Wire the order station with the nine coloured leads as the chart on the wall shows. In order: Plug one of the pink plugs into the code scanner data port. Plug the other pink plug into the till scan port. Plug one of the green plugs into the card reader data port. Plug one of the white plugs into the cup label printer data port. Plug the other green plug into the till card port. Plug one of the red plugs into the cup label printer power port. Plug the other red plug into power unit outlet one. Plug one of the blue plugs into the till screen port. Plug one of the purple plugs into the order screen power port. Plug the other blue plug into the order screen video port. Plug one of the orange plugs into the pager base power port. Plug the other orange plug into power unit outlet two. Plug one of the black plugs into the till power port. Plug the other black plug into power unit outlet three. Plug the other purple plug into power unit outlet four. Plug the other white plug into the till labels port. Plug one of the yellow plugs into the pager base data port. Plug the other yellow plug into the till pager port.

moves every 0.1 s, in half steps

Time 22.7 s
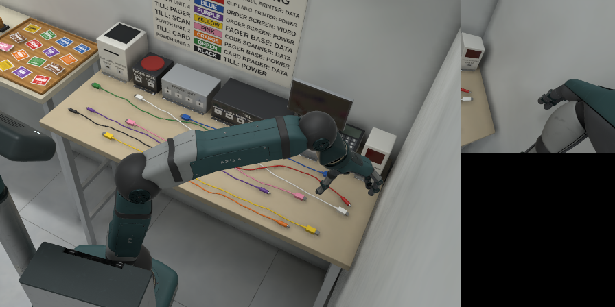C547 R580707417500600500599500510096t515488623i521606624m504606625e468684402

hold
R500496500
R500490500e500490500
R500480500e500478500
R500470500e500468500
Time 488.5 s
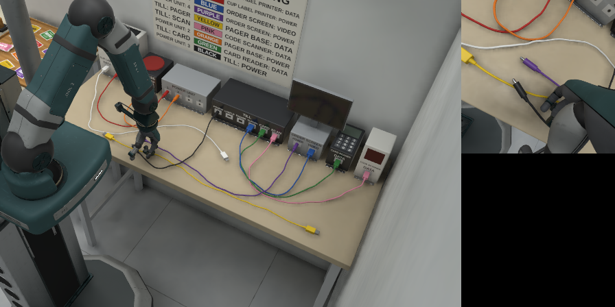C547 R447789508462581455552558562041t515510616i513589615m506543574e435648487

R457492492495490504500i501524499
R458484490495490504500i502517500
R462478488495490504500i503510500
R467470491495492504500i503500501
R472464493497492503500i501483502
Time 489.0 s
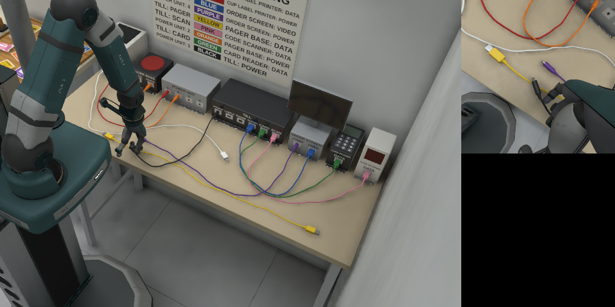C547 R438783506465580451547560565051t515510616i515607615m506543574e427642484

R474466492498494501500i500479502
R479470495500494500500i499482501
R488484496
hold
R500500500
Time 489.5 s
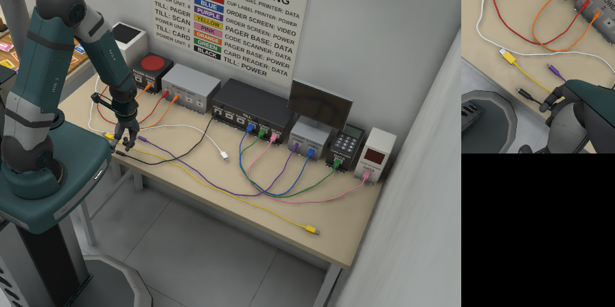C547 R434777505467580450544561566039t515510616i515585617m506543574e422638480

hold
hold
B506500500
B515500500
B526500500
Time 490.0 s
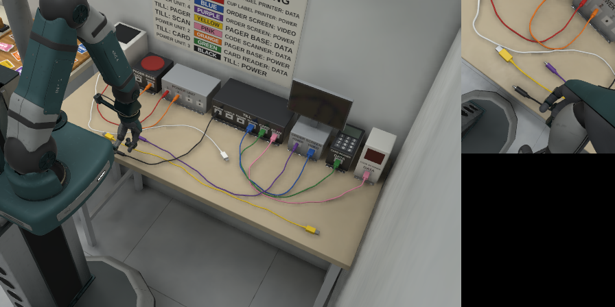C547 R437777503467580449544561566039t515510616i515585617m506543574e424638478

B536500500
R502500499 B546500500
B553500500
B559500500
B564500500
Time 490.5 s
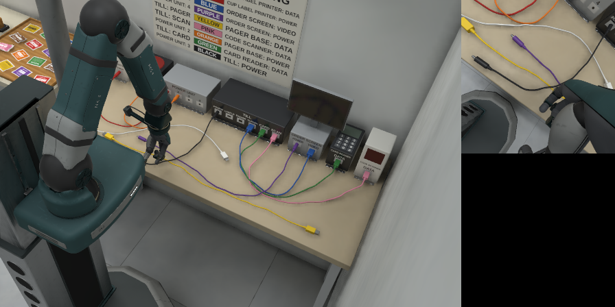C547 R458777492467580449544561566039t515510616i515585617m506543574e446638467

B567500500
B567500500
B567500500
B564500500
B559500500
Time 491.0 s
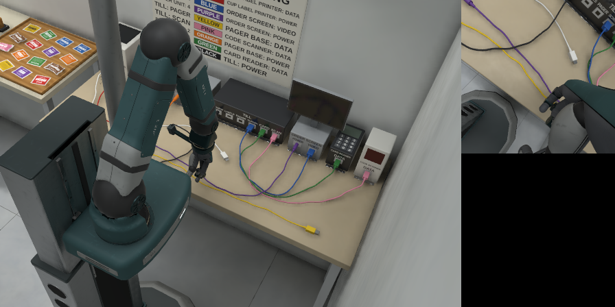C547 R494777474467580449544561566039t515510616i515585617m506543574e478638450

B553500500
B546500500
B536500500
B526500500
B516500500
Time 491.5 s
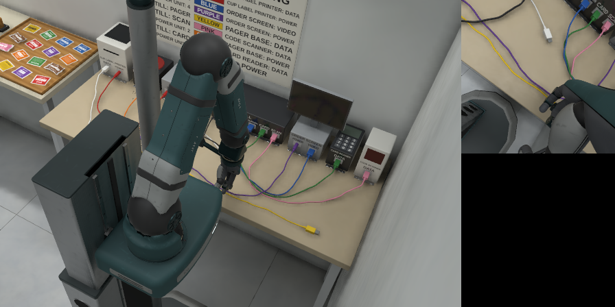C547 R511777465466580449544561566039t515510616i515585617m506543574e498638440

B506500501
B500500506
B499500516
B500500528
R500500500 B500500538
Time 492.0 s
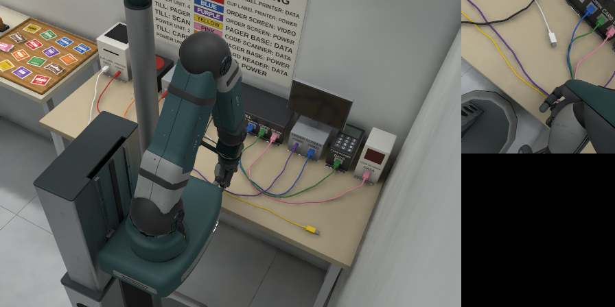C547 R509777466469580448541561568039t515510616i515585617m506543574e498638441

B500500547
B500500556
B500500563
B500500568
B500500573
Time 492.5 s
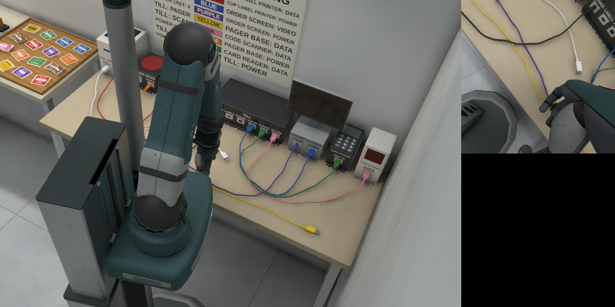C547 R496777475481580443525561575039t515510616i515585617m506543574e491638448

R498500501 B500500577
B500500579
B500500580
B500500580
B500500578
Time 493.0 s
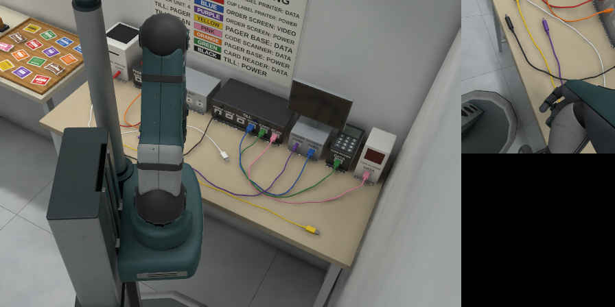C547 R475777482498580439502561579039t515510616i515585617m506543574e478638454

B500500574
B500500569
B500500564
B500500557
R502500499 B500500548
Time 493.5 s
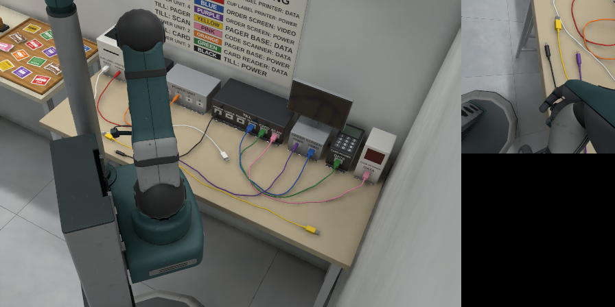C547 R454777483515580441481561577039t515510616i515585617m506543574e466638457

B500500539
B499500529
B499500520
hold
R502500499
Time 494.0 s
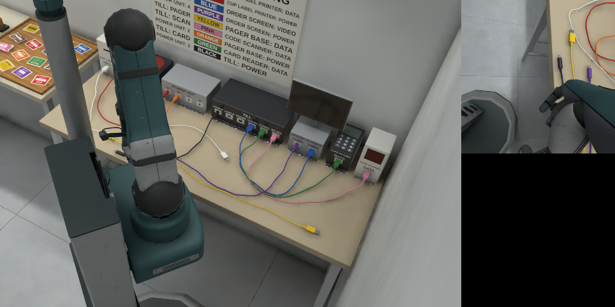C547 R448777482519580443475561575039t515510616i515585617m506543574e461638457

hold
hold
hold
R499500515510512503500t501507492i502491491
R498504530520524508500t501511491i502488491
